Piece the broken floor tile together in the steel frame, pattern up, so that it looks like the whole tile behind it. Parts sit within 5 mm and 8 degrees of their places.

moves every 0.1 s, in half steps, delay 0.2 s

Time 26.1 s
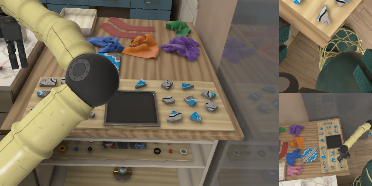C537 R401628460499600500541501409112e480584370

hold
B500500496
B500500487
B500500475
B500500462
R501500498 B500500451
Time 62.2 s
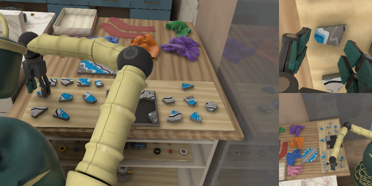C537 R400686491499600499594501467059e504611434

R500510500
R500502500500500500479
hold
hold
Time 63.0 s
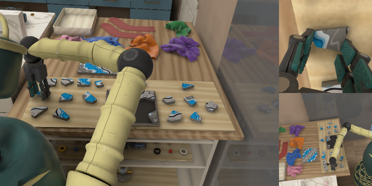C537 R400690491499600499594501467046e504613435

R518458495500504500500
R536464490500510500500
R565478484500520500500e553472467
R589492475500528500500
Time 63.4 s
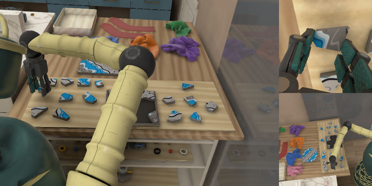C537 R403683491499600499594501465046e505610433

R611498470500532500500
R625500468498536499500
R631498466498538499500
R629498465498538499500
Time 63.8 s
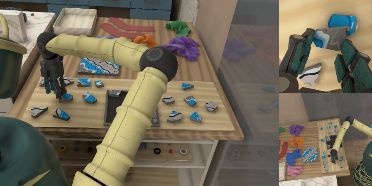C537 R424681485499600500584501445046e521604424

R629500465498540499500e588480420
R631498466499540497500
R631498466499538497500
R629498465498538499500
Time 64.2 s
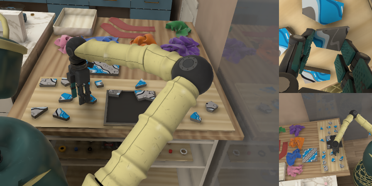C537 R453682477498600500563501423046e543601407

R630498468500538500500
R631498466501538498500
R631498466499540497500
R626500466498538499500
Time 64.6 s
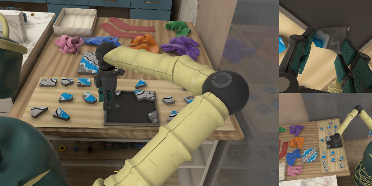C537 R481681470498600500538501408046e561600387

R613502471498534499500
R594504478499528497500
R565510484499520497500
R540516490498512499500
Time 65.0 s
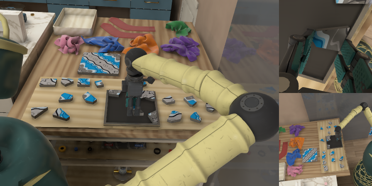C537 R508682462498600500512500401046e574601367

R520512496
R506504501501502498500
hold
hold
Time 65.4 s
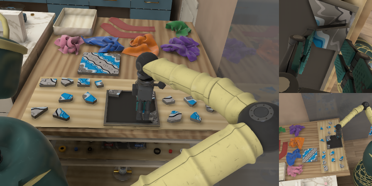C537 R516685460498600500504500400046e578603360

R498502499
R498506499
R499512502
R499516502
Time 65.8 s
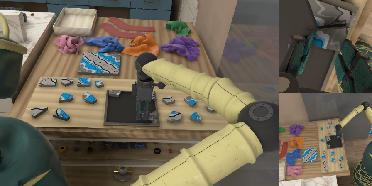C537 R515685460499600500504500400046e577603360

R503518499
R504518495
R503512495
R501504498500500500515
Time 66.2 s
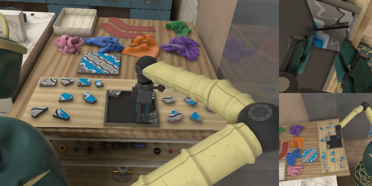C537 R516689460499600500504500400046e578604361

R500500500500500500507
hold
hold
R499498502
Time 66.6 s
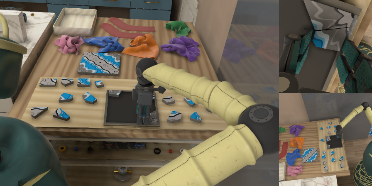C537 R516690460499600500504500400054e578605360

R498484499
R500470500
R512462508500498500500
R529464518500494500518
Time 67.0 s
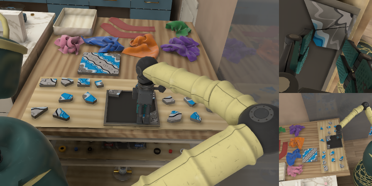C537 R516687460499600500504500400054e578604360

R552476531500490500500
R571488542500486500500
R589494555498484499500
R599498562498482499500
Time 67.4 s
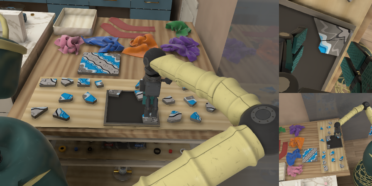C537 R525681465499600500510501400072e578604359

R604500562500480500500
R605500563501480498500
R605500563501480498500
R601502563501480498500
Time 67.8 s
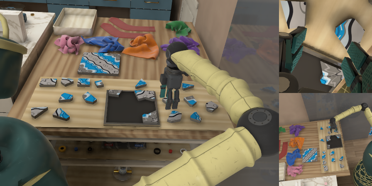C537 R547681478498600499524500403072e580610363

R591510556504482497500
R575520546504486497500
R553524534501490498500
R530524521501494498500
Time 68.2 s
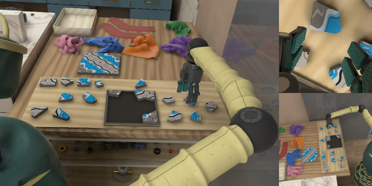C537 R569682491498600500537500407072e579616371

R513514510
hold
hold
hold
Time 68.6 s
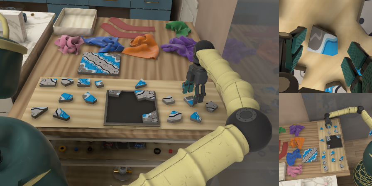C537 R575686494499600500541500409072e579620375

hold
hold
R500512500
R500526500
R500528500
